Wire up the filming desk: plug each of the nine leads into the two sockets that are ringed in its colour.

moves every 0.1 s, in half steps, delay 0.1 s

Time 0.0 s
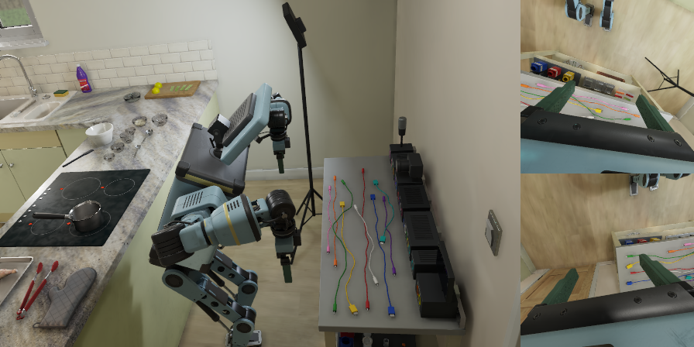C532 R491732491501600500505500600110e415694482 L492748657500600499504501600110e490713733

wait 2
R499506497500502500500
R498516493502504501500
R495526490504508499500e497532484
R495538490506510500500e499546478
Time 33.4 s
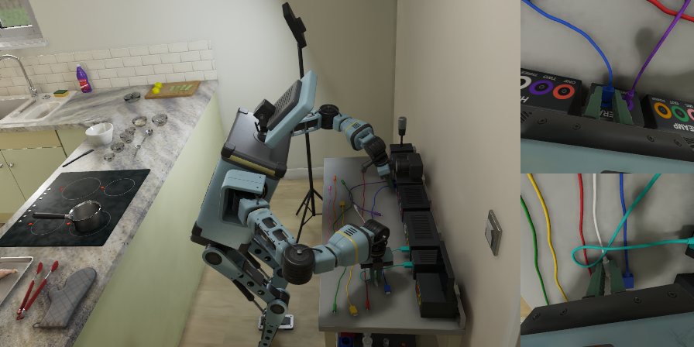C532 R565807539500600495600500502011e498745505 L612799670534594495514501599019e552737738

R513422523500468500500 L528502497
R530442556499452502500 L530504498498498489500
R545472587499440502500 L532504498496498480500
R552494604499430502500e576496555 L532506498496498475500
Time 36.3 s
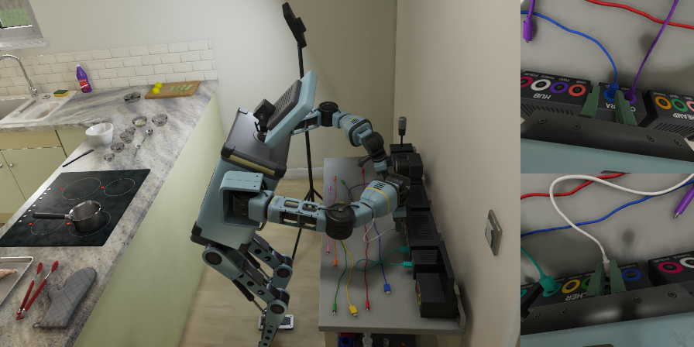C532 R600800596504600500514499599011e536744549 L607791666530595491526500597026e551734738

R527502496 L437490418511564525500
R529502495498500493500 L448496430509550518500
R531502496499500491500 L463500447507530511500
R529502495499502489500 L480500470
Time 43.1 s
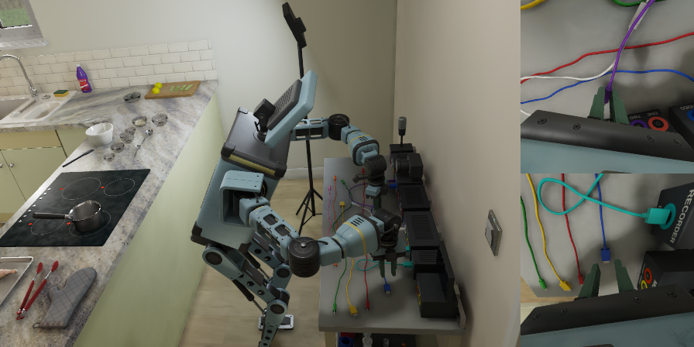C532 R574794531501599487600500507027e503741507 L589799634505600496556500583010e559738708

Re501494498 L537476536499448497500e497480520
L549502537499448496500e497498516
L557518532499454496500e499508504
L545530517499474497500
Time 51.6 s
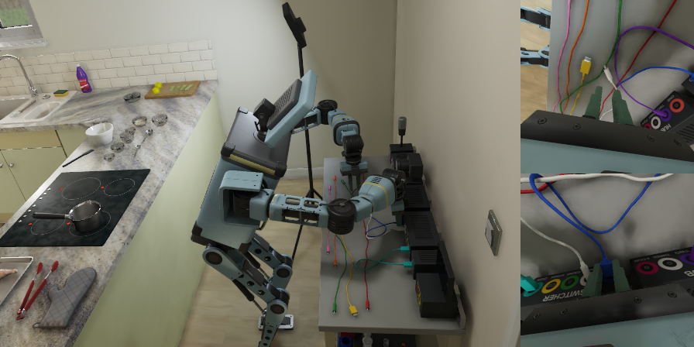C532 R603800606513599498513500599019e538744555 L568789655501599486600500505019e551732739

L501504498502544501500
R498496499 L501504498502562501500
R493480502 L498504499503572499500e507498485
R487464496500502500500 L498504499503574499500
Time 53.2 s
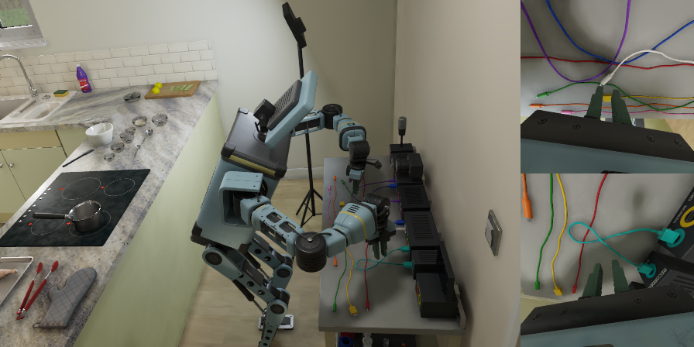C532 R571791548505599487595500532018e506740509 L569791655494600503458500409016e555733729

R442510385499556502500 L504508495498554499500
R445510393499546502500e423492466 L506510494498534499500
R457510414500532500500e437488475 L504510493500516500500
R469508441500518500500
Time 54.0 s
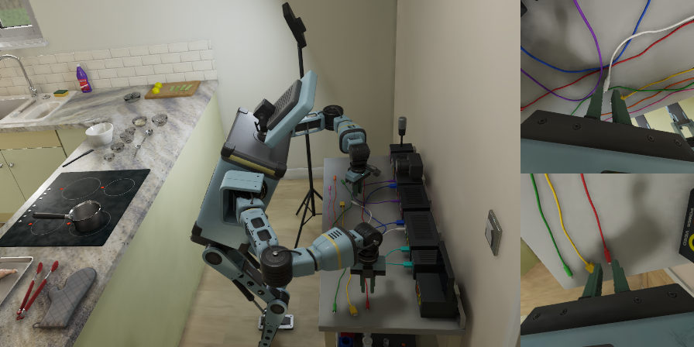C532 R553794515498599487598500481018e482738497 L570793653497600504424500435016e556734727

hold
hold
R499518496 L496520505500502500500
R499540491500498500500 L492540510
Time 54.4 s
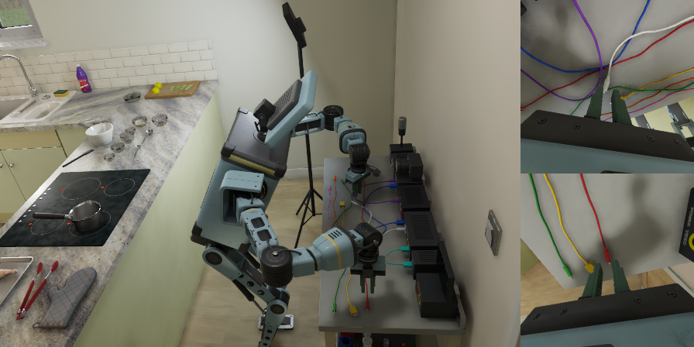C532 R553794515498599487598500481018e482738497 L570794653497600504424500435016e556734727

R497554491 L492552510500502500500
R498554493500498500500 L492554506500504500500e497520508
R499546496 L494546504
R500532500 L497532501
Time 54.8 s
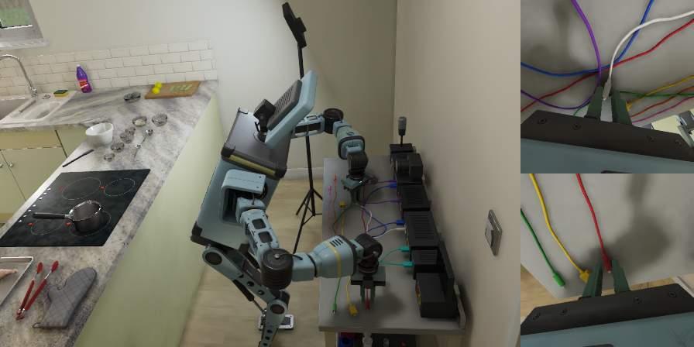C532 R553805513497599487598500483018e481741498 L568805655497600504422500437016e555739728

R500514500 L500516500
L500506500
R500500500
R500500500500500500482 L500500500500500500483
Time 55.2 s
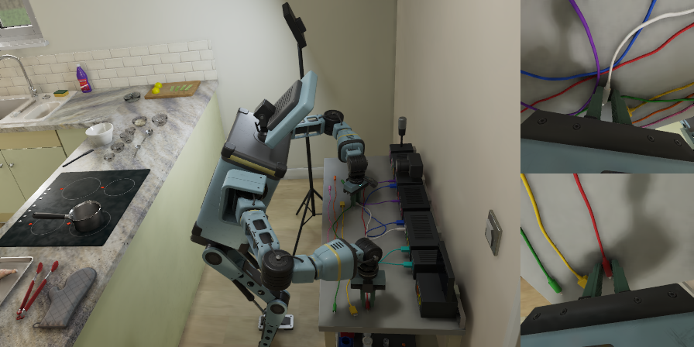C532 R553808513498599487598500483018e481742498 L568808655497600504422500437016e555741728

hold
hold
hold
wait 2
R500480500 L500480500
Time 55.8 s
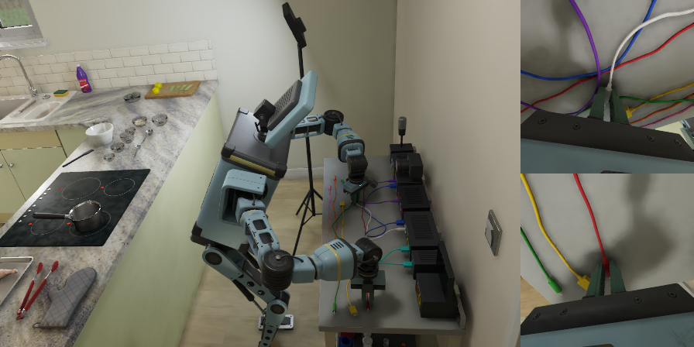C532 R553808513498599487598500483011e481742498 L568808655497600504422500437010e555741728

R502460501500494500500 L501460498500494500500
R506442502500470500500 L501452498500468500500
R510436501500448500500 L503456499500442500500
R520444503500438500500e503478499 L505462497500432500500e499480504
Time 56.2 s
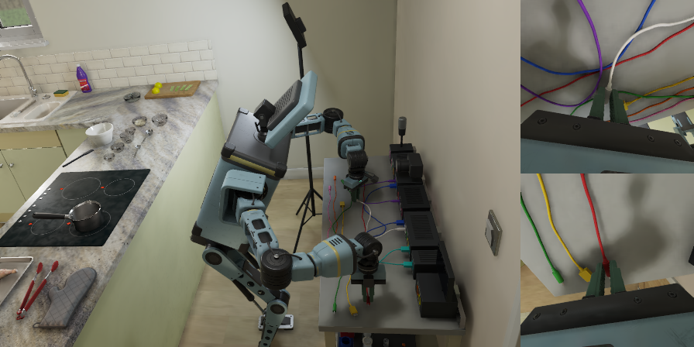C532 R553801513499599486600500492011e481740497 L568801655496600504429500430010e555738728

R530462504500436500500 L508466494500430500500e501480498
R542480506500434500500 L511474491501432498500e502486494
R550492508500430500500 L512482489502436501500e503492491
R554498510500426500500 L515484486500436500500e504494489
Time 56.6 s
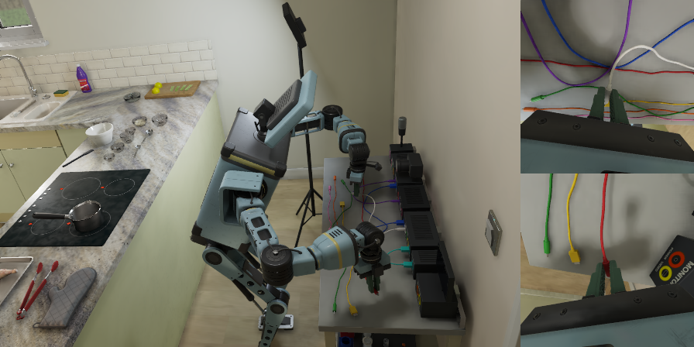C532 R560792514506599487592500539011e483737498 L570794654495600501473500404010e555735729

R554502510500424500500 L518488483501432498500e504494489
R556504510500422500500 L518494483501430498500e504498487
R558506511500422500500 L520496484500428500500e504498487
R560518510500428500500 L522500484500426500500e504500489
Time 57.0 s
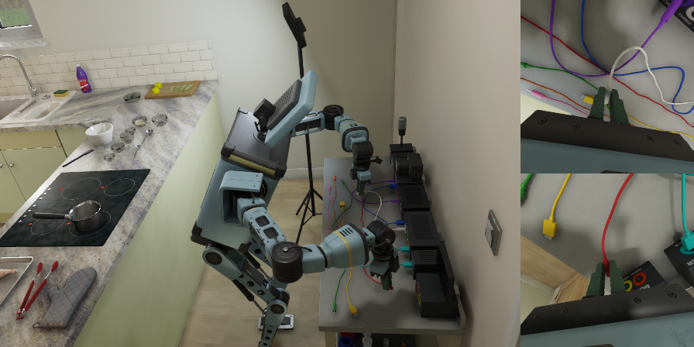C532 R571792516511599492556500583011e491738501 L573791650495600499523500403010e556734726

R559530507501436498500 L523500482500424500500e505500485
R546536503501460498500 L521502482501422498500e503500484
R528532499500484500500 L520500484501422498500e503500484
R513520498 L520500484500424500500e503498484
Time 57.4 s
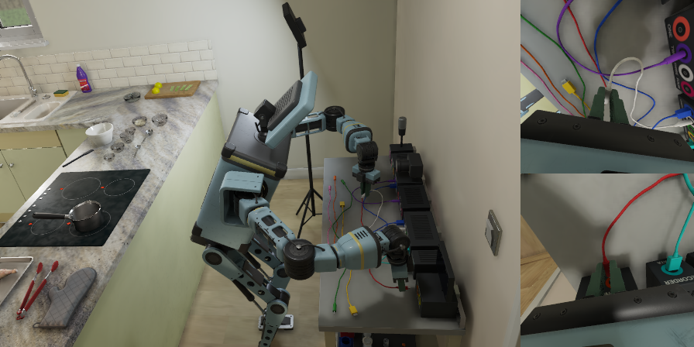C532 R583797518514599499515499599011e500741505 L578791647496600497572500431010e557734723

R504512499 L520504486500424500500
L522500484501424498500
L520500484500422500500
L521500482500422500500e504496480
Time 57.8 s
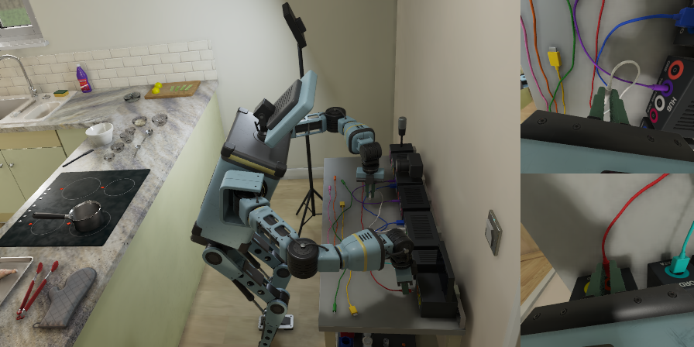C532 R585800517514599499514500599011e502741507 L583791643499600495598500481010e558734719

L522502484501424498500e505494479
L523500482501424498500e503498478
L525500483500424500500e504498476
L525502483498424499500e505498474
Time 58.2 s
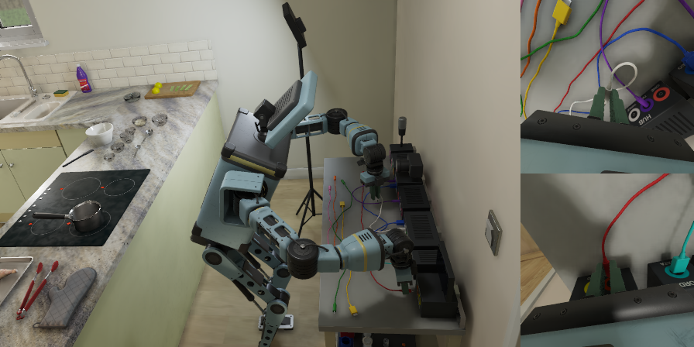C532 R585800517514599499514500599011e502742507 L587791639502600495592500539010e559733714

L525506483501422498500e503502473
L527504482501422498500e503502467
L529512482500424500500e503506467
L530518485498428499500e503508467
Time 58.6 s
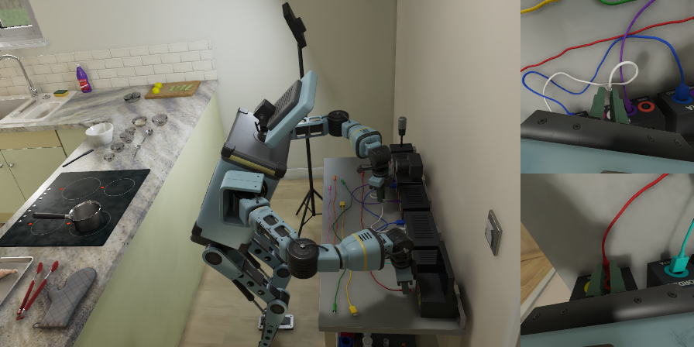C532 R585800517514599498514500599011e502742507 L593792635504600497556500583010e559733708

L532524487501436498500
L528526492501460498500
L523530495
L513520498498498499500
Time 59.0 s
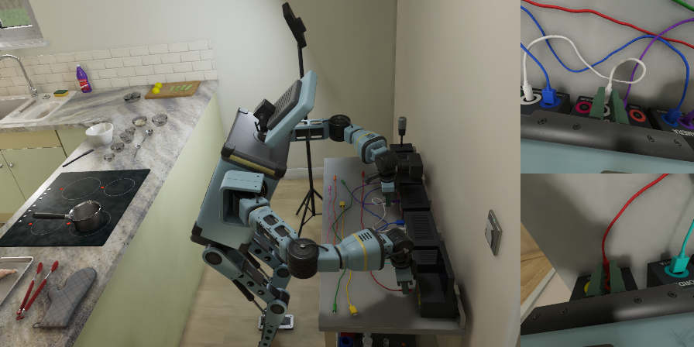C532 R585800517514599499514500599011e502742507 L599797633505600499514500599010e559736701

L504510499
L502500501
hold
hold
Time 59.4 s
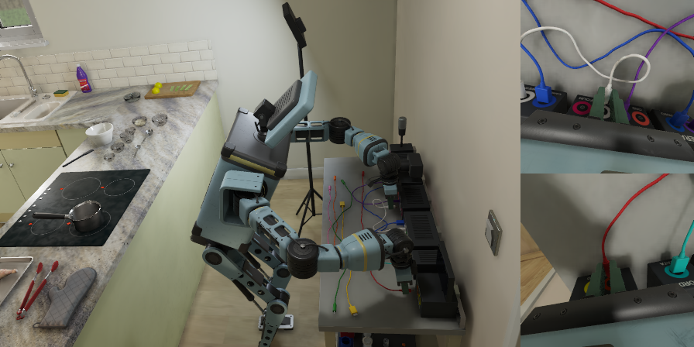C532 R585800517514599499514500599011e502742507 L601800632505600498514501599010e559738700

hold
R504500499 L506500500
R511500498 L511500499
R513500498 L511500498502498501500
R511500498 L511500498
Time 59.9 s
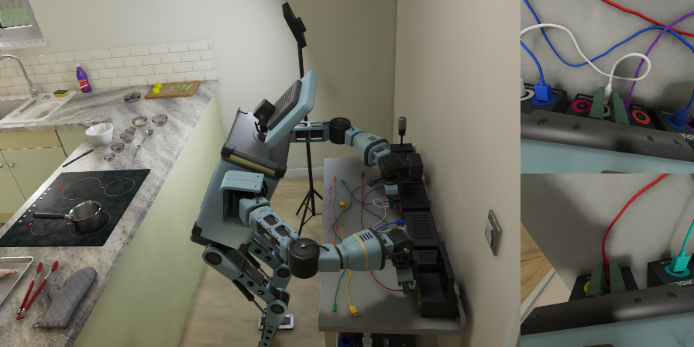C532 R586800517514599499514500599011e503742507 L602800632505600498513501599010e559738699

R511500499499498497500 L511500498501500498500
R511500499 L511500499
R513500498500500500500 L513500498
R518500498 L518500498
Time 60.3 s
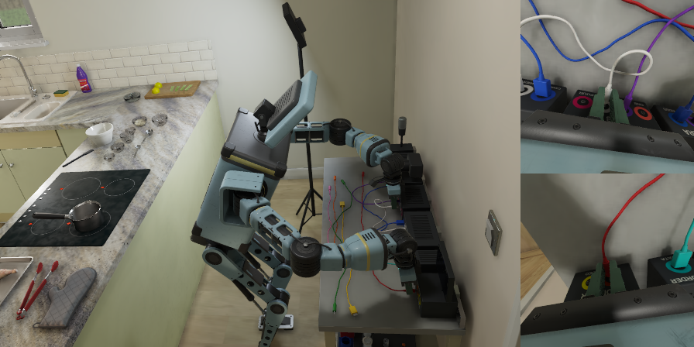C532 R589800517514599498513500599011e504742508 L605800632505600499513500599010e559738697

R522500497 L522500497
R527502496499500496500 L528500497499500496500
R531502496500500494500 L531502496498500493500
R534504494499500491500 L535502495
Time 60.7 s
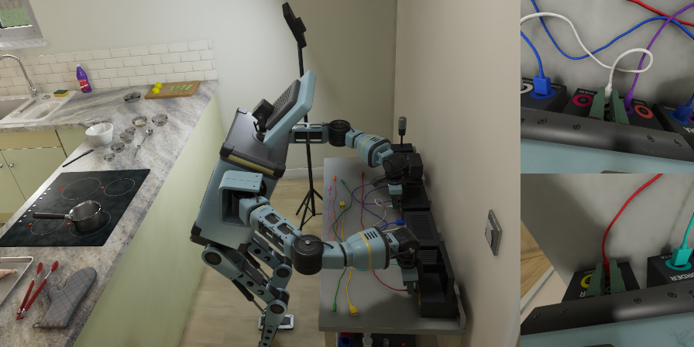C532 R590800517512599499513500599011e507742510 L606799632504600500513500599010e559738694

R529504495499500491500 L535502495498500489500
R531504496498500487500 L531502496498500487500
R531504496499500485500 L531504496496500486500
R529504495499500485500 L529504495496500486500
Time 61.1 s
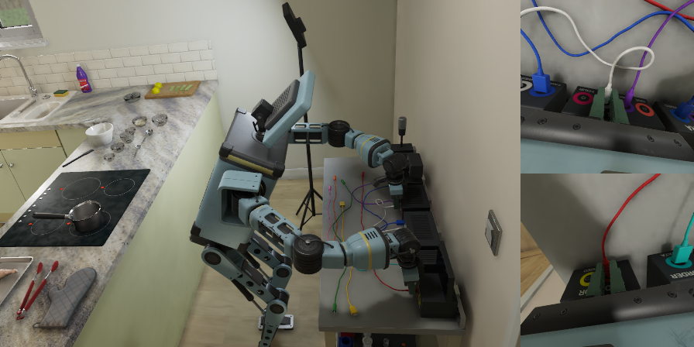C532 R591800517515599498513500599011e507743511 L607800632506600500513499599010e559739693

R520502496499500491500 L520502496496500492500
R511502498499500497500 L511500499497500501500
R504500499499500502500 L504500499499500504500
R500500500501500503500 L500498500501500504500
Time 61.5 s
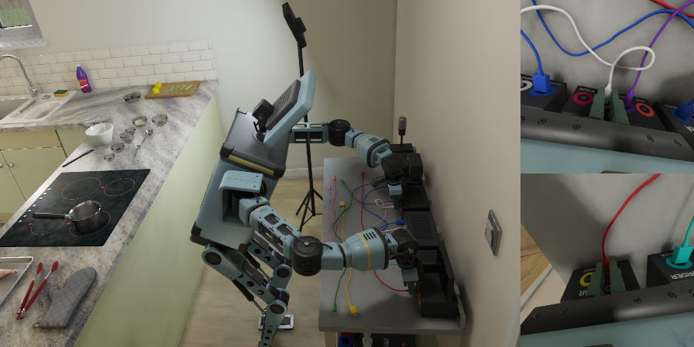C532 R591800517516599498513500599011e506743510 L607800632508600499513500599010e559739696

R500500500 L500500500
L500500500
hold
hold
hold
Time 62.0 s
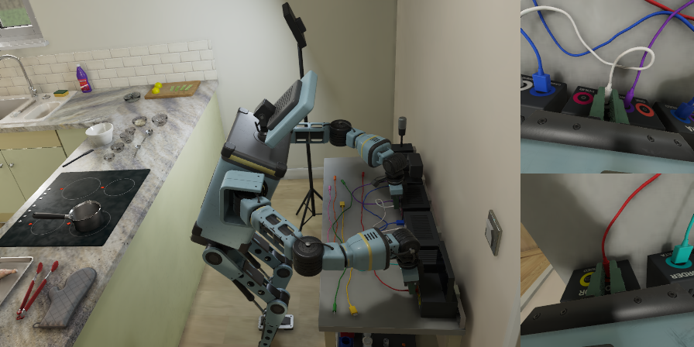C532 R591800517515599499513499599011e506742509 L607800632506600499513500599010e559739696

hold
R498500499 L497500501
hold
L496500501
hold
R496500499
R496500499499500502510 L496500501499500502510
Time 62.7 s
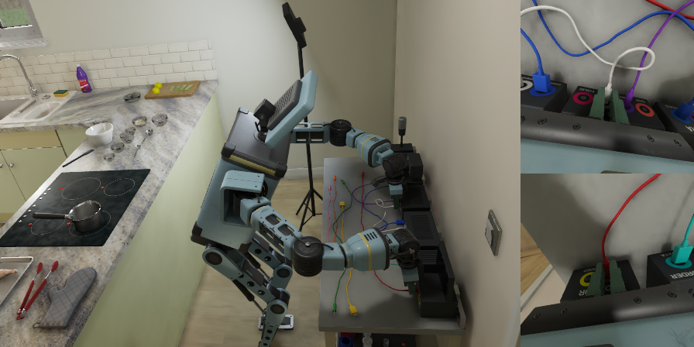C532 R591800517515599499513499599011e506742509 L607800632506600499513500599010e559738696

R496500499499502502509 L496500501499500502509
hold
R501500503500500500500
hold
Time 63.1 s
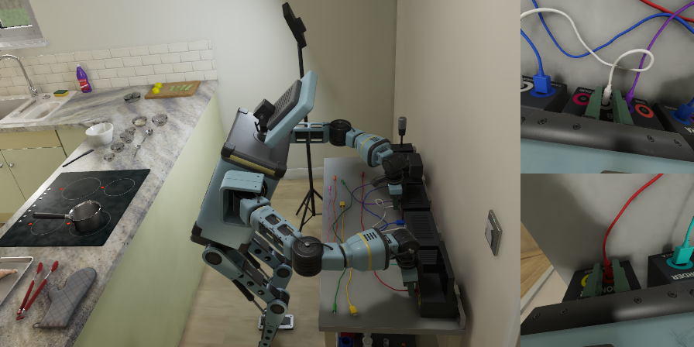C532 R590800516514599498514500599020e506742509 L606800632506600498513501599019e559739696

R500500500
R498496499 L500496500
R494482500 L494482500e500482506
R485466501500504500500 L487464508500498500500
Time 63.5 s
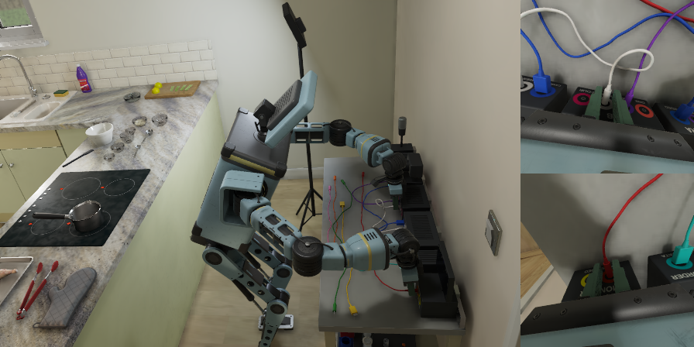C532 R590800517514599498514500599020e506742509 L606799632505600499513501599019e559739696

R456456500500522500500 L480458542501482498500
R427460499500544500500 L473464580501464498500
R412474498500562500500e429480459 L473476611501448498500
R410490497500572500500 L477492625501434498500e481486618
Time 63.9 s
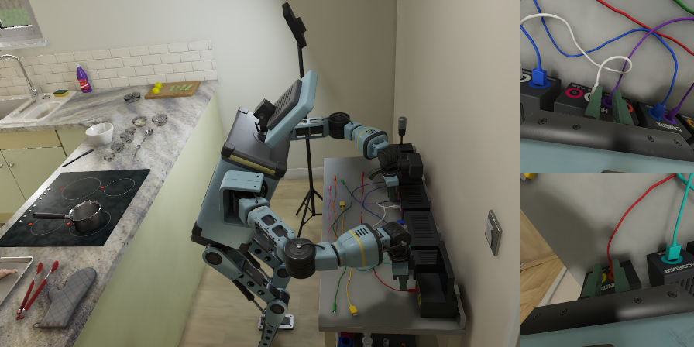C532 R581792517514599496530500595020e498739504 L602792640507600500500500600019e559733708

R412500498499574502500 L478500628501426496500e473488611
R417500495501576503500 L479498619503424497500e466490600
R419504496502576501500 L477502619503422499500e466498588
R421502497500576500500 L478502617503422497500e461500584
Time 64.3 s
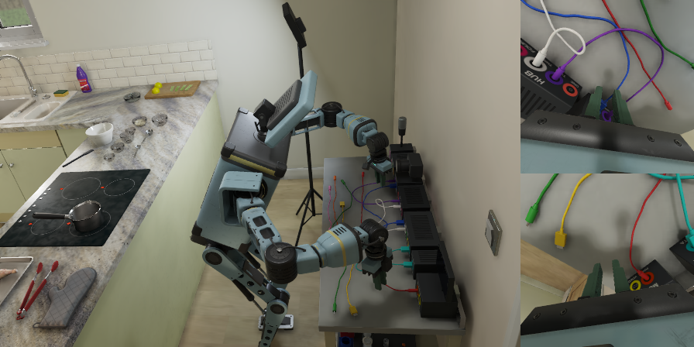C532 R562791516510599489575500566020e484736498 L598790667508600504450501586019e554731732

R418502498499574502500 L476502621505422497500e456498580
R417502497502574501500 L477502623505424497500e450498578
R408510498502574501500 L477510625503432499500e445504576
R406512498499568502500 L477512619503442499500e443506569
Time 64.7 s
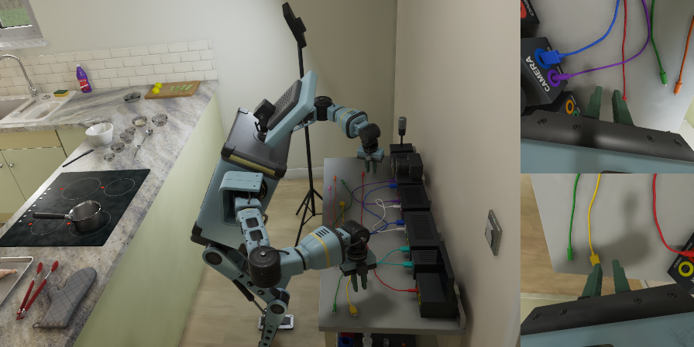C532 R544791516503599487599499516020e471736495 L593791693506599511410501544019e544731750

R418510500499550502500 L480510597502460501500e450504555
R439510500502530501500 L486508567502478501500
R466508499502512501500 L495504534502492501500
R488502498 L500500513502498501500
